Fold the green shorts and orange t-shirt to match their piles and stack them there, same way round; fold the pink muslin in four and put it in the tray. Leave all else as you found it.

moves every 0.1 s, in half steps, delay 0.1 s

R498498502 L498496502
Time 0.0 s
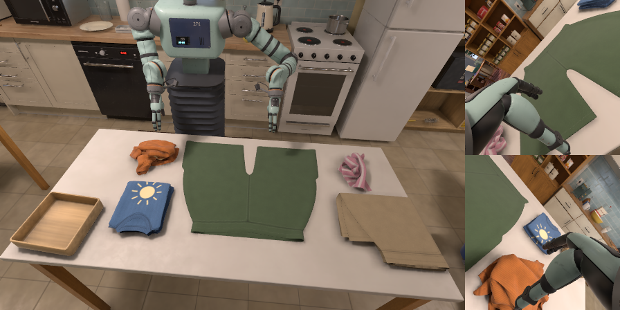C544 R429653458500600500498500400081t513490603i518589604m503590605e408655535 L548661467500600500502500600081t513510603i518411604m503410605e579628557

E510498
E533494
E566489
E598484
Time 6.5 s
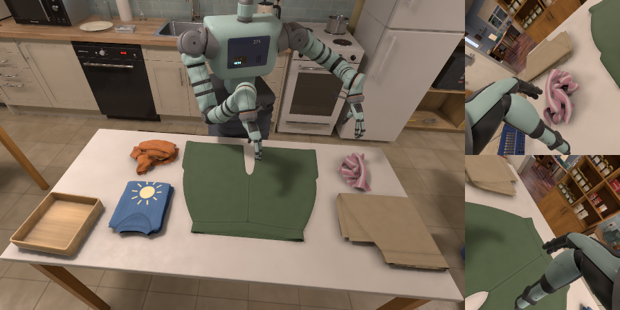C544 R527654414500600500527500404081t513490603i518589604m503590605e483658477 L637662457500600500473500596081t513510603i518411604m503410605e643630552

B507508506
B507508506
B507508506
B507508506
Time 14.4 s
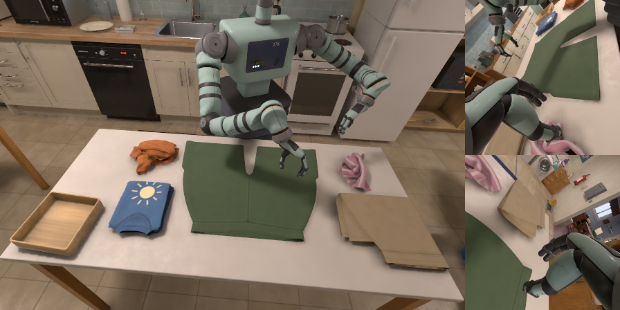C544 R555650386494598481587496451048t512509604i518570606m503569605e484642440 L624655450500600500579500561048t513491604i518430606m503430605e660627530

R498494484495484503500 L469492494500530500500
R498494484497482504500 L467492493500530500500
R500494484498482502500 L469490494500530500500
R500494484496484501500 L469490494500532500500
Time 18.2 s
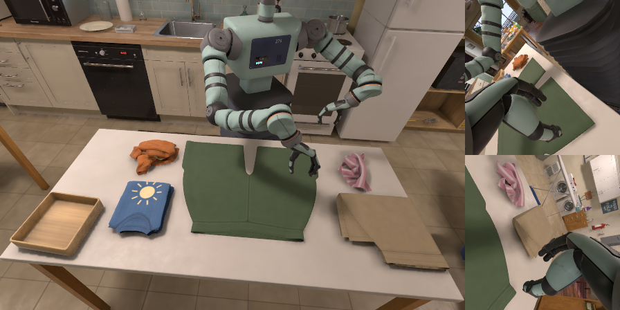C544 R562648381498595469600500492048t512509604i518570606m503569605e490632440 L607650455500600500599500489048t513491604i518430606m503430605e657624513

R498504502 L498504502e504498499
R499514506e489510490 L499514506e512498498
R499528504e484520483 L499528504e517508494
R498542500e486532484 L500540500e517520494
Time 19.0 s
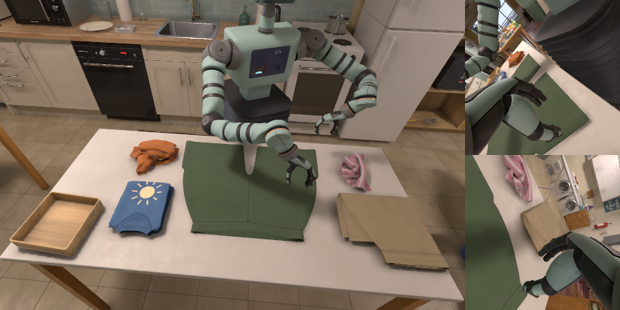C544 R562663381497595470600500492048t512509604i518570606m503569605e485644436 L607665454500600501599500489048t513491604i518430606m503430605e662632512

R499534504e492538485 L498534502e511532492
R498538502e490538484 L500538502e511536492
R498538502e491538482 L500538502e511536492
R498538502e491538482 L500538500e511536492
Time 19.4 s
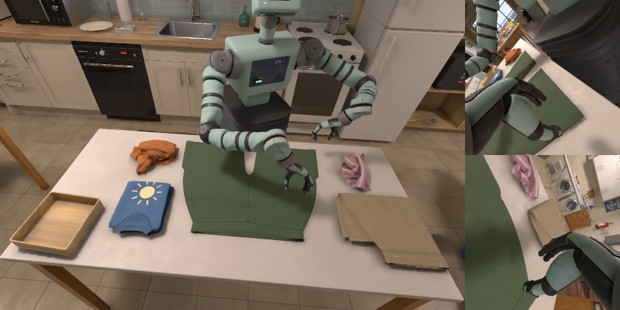C544 R562672381497595470600500492048t512509604i518570606m503569605e482652433 L607674455500600501599500489048t513491604i518430606m503430605e665639511

R500534502e491536482 L498536502e511536492
R500532502e489532480 L497534504e511534492
R497528504e487528478 L497530504e514530490
R497518504e485522476 L500520502e514522490
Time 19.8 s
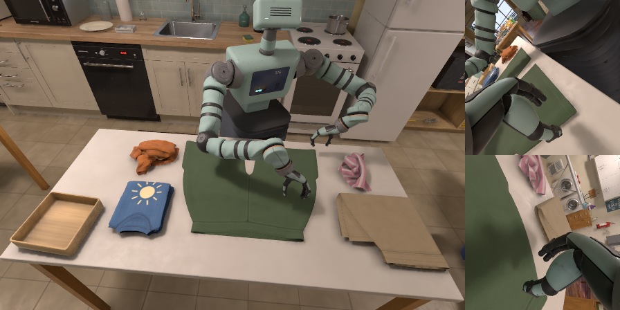C544 R562680381497595470600500492048t512509604i518570606m503569605e479660429 L607682455500600501599500489048t513491604i518430606m503430605e668646510

R498502502498500500500e489502482 L498506502498500500500e509508493
Re495492491
L499496504
hold
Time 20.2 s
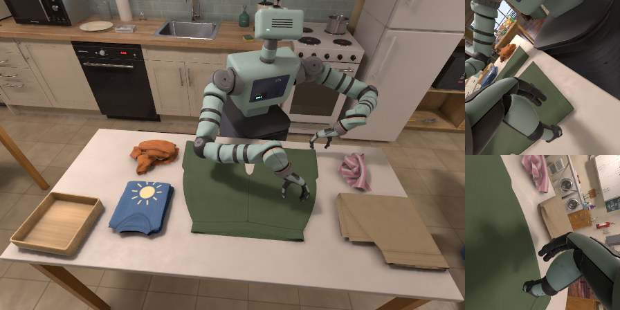C544 R561681381497595469600500492048t512509604i518570606m503569605e477659426 L607684454500600500599499489048t513491604i518430606m503430605e670647509

R500500502
R500500500
R498500490 L496498501
R495498477 L491498503
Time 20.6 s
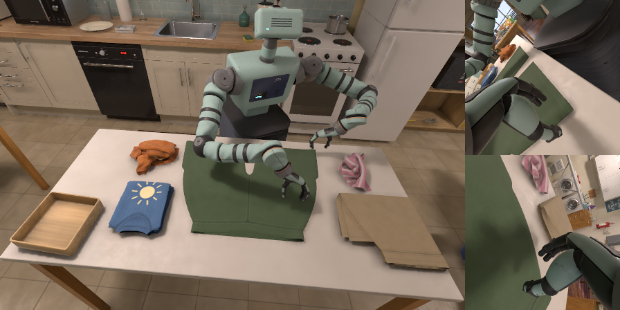C544 R561681381497595469600500492048t512509604i518570606m503569605e477659426 L607684455500600500599500489048t513491604i518430606m503430605e669647509

R491498464 L485500504500502500500
R489500452 L481500505
R488504444 L481502507500502500500
R489506440 L481504507500504500500
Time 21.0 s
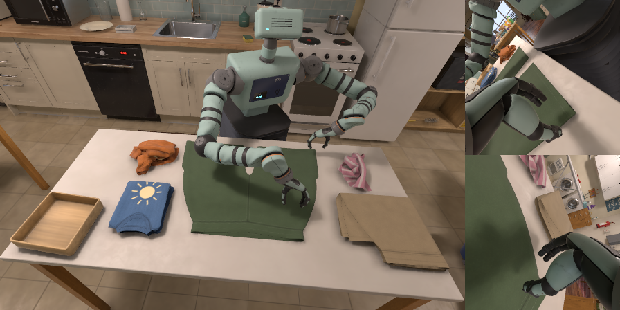C544 R560682371497595469600500492048t512509604i518570606m503569605e480657425 L604684455500600500599500488048t513491604i518430606m503430605e669648508

R490508444500502500500 L481506505
R492510448 L481508503500502502500
R494514457 L483512504500504502500
R495516463 L487514504
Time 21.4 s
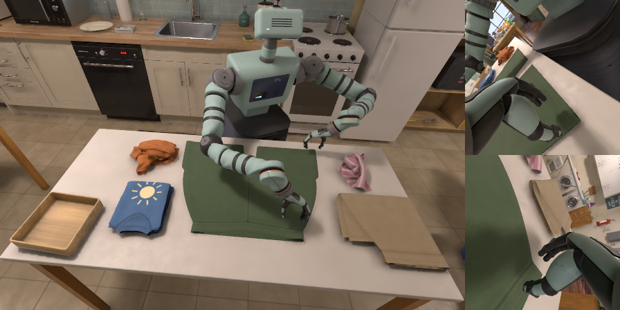C544 R558684359497595470600500492048t512509604i518570606m503569605e487655423 L600686456500600500599500485048t513491604i518430606m503430605e667650506

R496522471 L489518504
R497528477498502500500 L491522503
R498530486 L494524501
R497526491 L496522501
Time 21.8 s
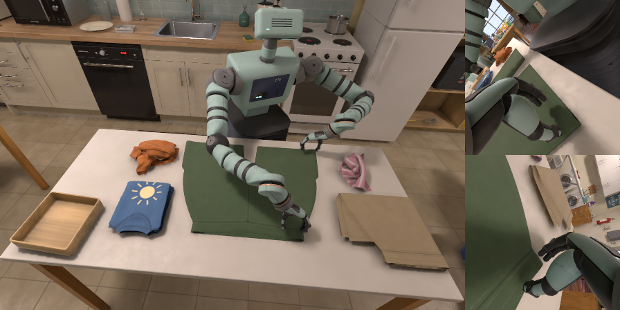C544 R558691352497595470600500491048t512509604i518570606m503569605e492655423 L598691456499600500599501485048t513491604i518430606m503430605e666654506

R498516498 L495512503
R500504502 L497504504
hold
hold
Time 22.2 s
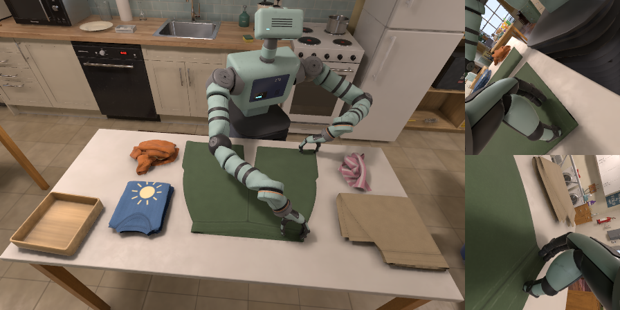C544 R558694351497595470600500491048t512509604i518570606m503569605e493656423 L597694456499600500599501485048t513491604i518430606m503430605e665655506

R498500502 L500500500
R498502502 L500502500
R499502504
hold
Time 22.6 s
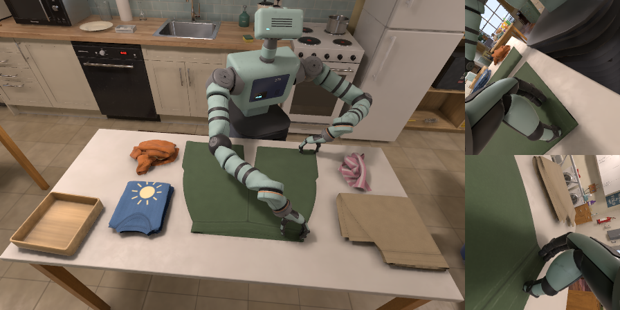C544 R558694351497595469600500491048t512509604i518570606m503569605e493656423 L597695456499600500599501485048t513491604i518430606m503430605e665655506

hold
hold
R498502502i501500500 L500500502
R498504502 L500502502
L498502502
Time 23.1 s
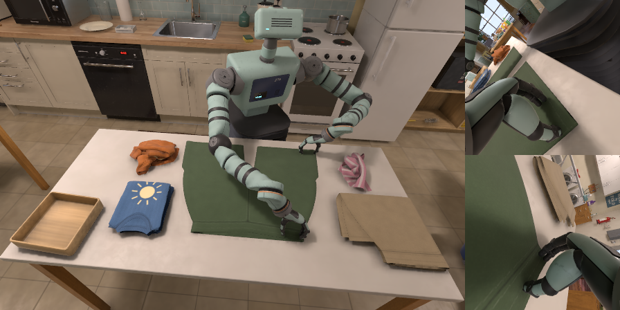C544 R558694351498595469600500491048t512509604i517570605m503569605e493656423 L597695456499600500599501485048t513491604i518430606m503430605e665656506

hold
hold
Rt500502500i500497500m500498500 L498500502t500498500i500502500m500502500
R495502503t501510499i500494499m500496499 L496500501t500490499i500506499m500503499
R493502503t502523496i500485498m500492498 L494500501t501477496i500514498m500507499
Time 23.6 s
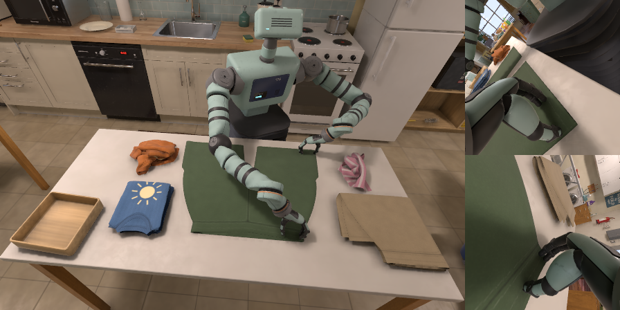C544 R558694351498595469600499491047t512510604i517569605m503569605e492656423 L597695456499600500599501485046t513490604i518431605m503431605e665656506

R492502501t503534490i500477495m500488497 L494500501t503466490i500522495m500512497
R492502501t503532489i500477495m500487498 L496500501t503469489i499522495m500513498
R491500503i500482495m500488498 L495500503t502479491i499517495m501512498
R493498503t500508498i500490498 L493498503t501492498i500509498
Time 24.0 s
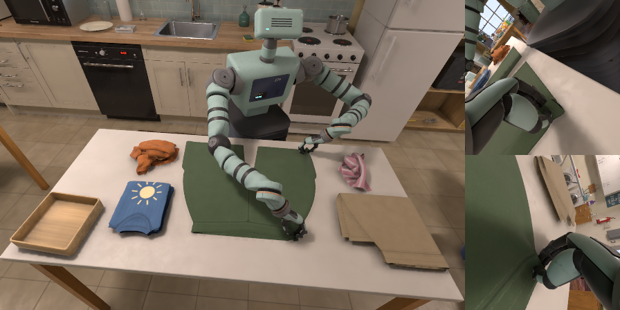C544 R556695351498595470600500491002t515539598i517552602m504555603e491657423 L596695456499600500599501485003t514462598i517448603m503444603e665656506

R493498503t500501501i500493499m500497500 L493498503t501498501i500506499m500504501
R492500501t499497503i500496500m500499501 L493500503t500501502i500504500m500502501
R492500501t499496502 L494500501t500502502i500503500
R491500503t499495503i500498500m500500501 L494498501t500503502i500501500m500500501
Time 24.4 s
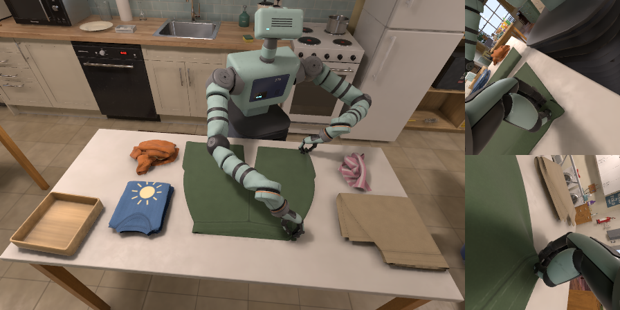C544 R555695351498595469600500491002t515537600i518552604m503552603e491657423 L595695457499600500599501485003t514464601i517450604m504448603e664656505

R491502503t498489504i500504501m500501502 L494498501t499509504i501497502m500499502
Rt499496502i500502500m500502501 L494500501t499510503
R492502501t500505499i500496499m500499500 L493500503t499504502i501498501m500500501
R492502501t502519493i500488497m500495498 L493500503t500497501i500503501m500504501
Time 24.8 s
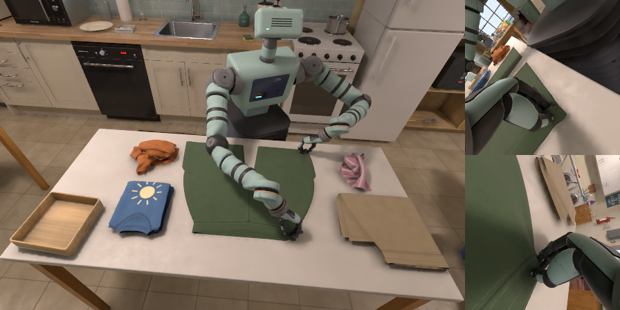C544 R554695352498595469600500491011t513530604i518553604m503553605e490657424 L594695457499600500599500485010t513471604i518449605m504448605e664657505

R492502501t503527486i499481493m500491496 L494500501i500504500
R492502501t503525486i499482492m501490496 L494502501t500495500i500504500m500504500
R492502501t503523487i499482492 L494502501t500493500i500506500m500505500
R492502501 L494502501t500497499m500505500
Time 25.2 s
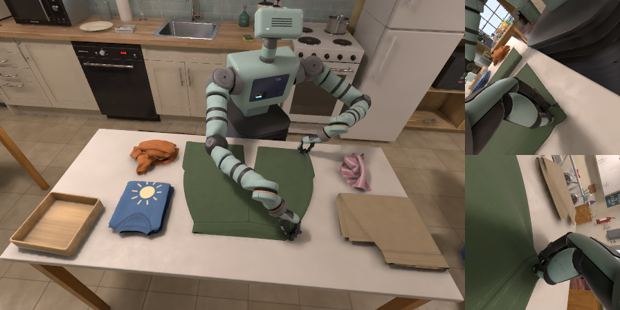C544 R553695352498595469600500491000t514538601i517551604m504551604e489657424 L593695457499600500599500485005t512470605i518452605m504452605e664657504

R492502501t503523487i499481492m500491496 L494502501i500506500m500506500
Rm500490495 Li500508498m500507499
Rt502523486i498480491 Lm500507499
Rt502522487i493483492m500491497 Lt501488497i499506498m500503498
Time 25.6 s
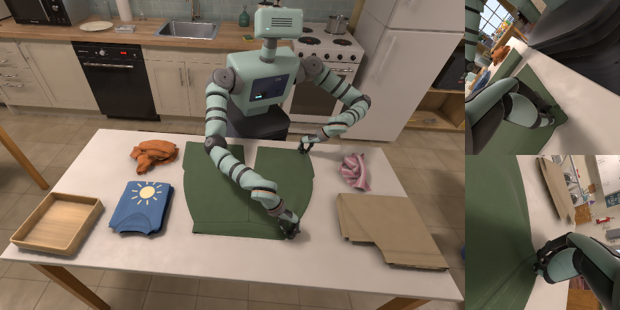C544 R553694352498595469600499491000t515540601i524548604m504548603e488657424 L592695457499600500599500485003t512473606i518457606m504457606e663657504

Rm500492497 Lt503474491i498514494m500507496
Ri495482492 Lt505463482i497521489m501510493
Lt506461479i497523487m501512493
R496504501 Li499524487m502512493
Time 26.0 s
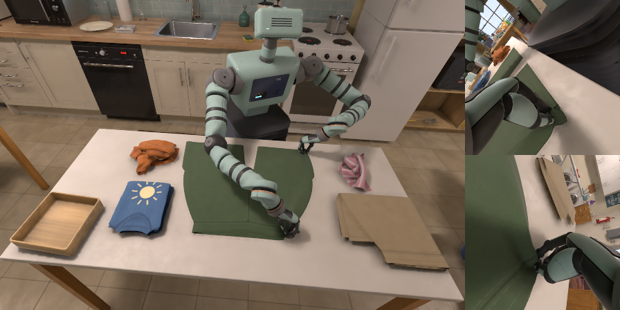C544 R553694352498595469600500491000t514541601i523547604m503547603e488657424 L592695457499600500599500485000t511471605i517458605m502458605e663657504

Rt503522487m501493497
Ri494482492
Li497523487
R496500501t503523486m500492496 L498500502
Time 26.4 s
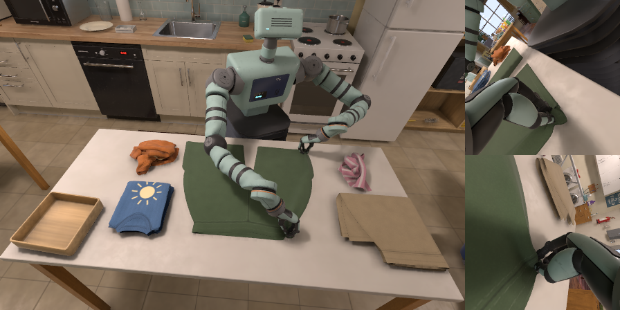C544 R552694352497595469600500491000t513541601i521548604m504546604e488657424 L592695457500600500599500485000t512470605i518459605m504458605e663657504

R496496501i495481491 L496494501
R494490501 L495486503502500500500
R494482501i496480490m501492496 L493480503t505461479
R493474503i497479490 L491474503
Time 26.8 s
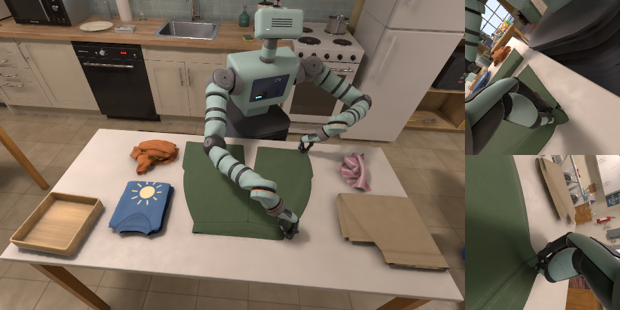C544 R552693351497595470600500491000t512541601i519549605m503546603e487657424 L591692457500600501599501485000t512470605i518459605m504458605e664655503

R491472505 L493472505
R491474503 L493472503m501512493
R493478503 L493476503
R496484501 L496482501
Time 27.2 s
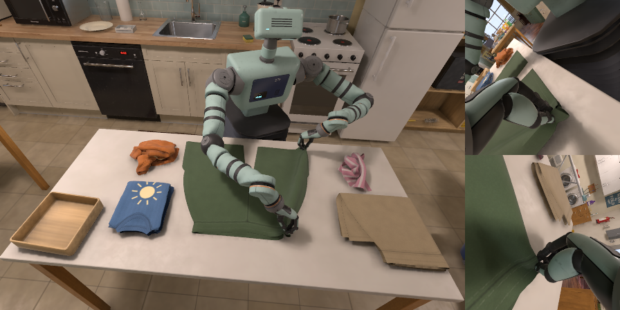C544 R550688352497595469600500491000t513541601i519548605m504546604e485655423 L590687457500600501599501485000t512470605i518459605m503459605e664652501

R496488501 L496486501
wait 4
R500496502
hold
L498492502
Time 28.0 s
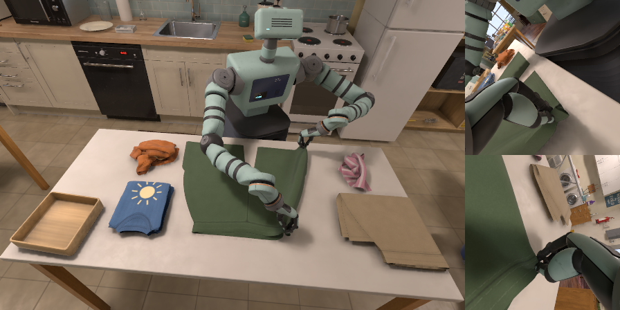C544 R550686352497595470600500491000t513541601i519548605m504546604e485654423 L589686457499600501599501485000t512470605i518459605m502459605e664651500

R498494502 L494484501
R496490501 L488474500
R494488499 L482464499
R492488497 L476458498
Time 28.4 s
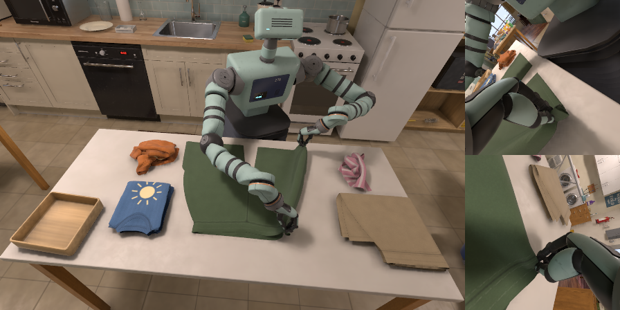C544 R549685351497595470600500491000t513541601i519548605m504546604e485654423 L587681457500600501599501485000t512470605i518458605m502459605e663648497

R490486497 L472452498
R490484499 L470450498
R490484499500500498500 L468450497500502498500
R490484499499498494500 L466452499499502496500
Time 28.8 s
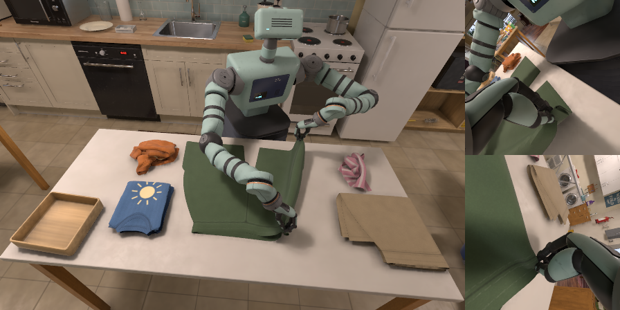C544 R547683350498595470600499491000t513541601i519548605m504546604e484652422 L581670456500600501599500484000t512470605i518458605m502460605e660642490

R488484498498498490500 L464452499497502493500
R486486498498498488500 L462452498497502491500
R486486498500498488500 L462454496500502490500
R488486498498500488500 L464458497500502490500
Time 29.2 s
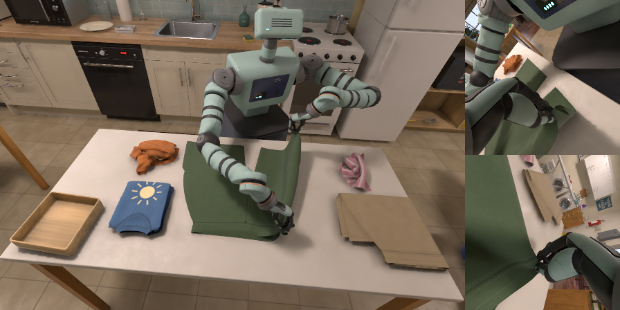C544 R545680349506595469599491493000t513541601i519548605m504546604e481653423 L573660455507600499598493483000t512470605i518459605m502460605e654632481

R488488500498500488500 L466462499497502491500
R490490500500498490500 L472468500497502493500
R492490501499498492500 L478474501499502496500
R496492501 L486484502
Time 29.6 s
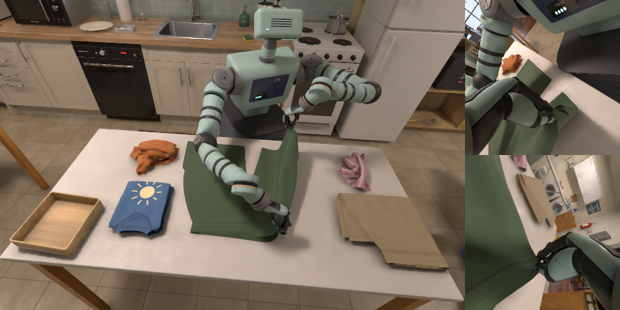C544 R543678348514594468598483493000t513541601i519548605m504546604e478655424 L566654454513599498597487481000t512470605i518459605m502460605e648624475

L496492501498500500500
hold
hold
hold
